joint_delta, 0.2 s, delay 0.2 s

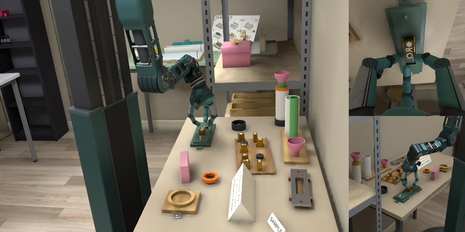R joints -102 5 87 -35 -101 -68, 64 341 68, -6 14 -99, -98 19 8, 26, tips 0 -26 152, 23 13 152, -11 6 151. Torso joints 827. Base. Camera 850 -805 647, -59 72 -36, 79 60 -10

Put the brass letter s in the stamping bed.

R627428620597475729508t500500500i499500500m489506502 B500500500
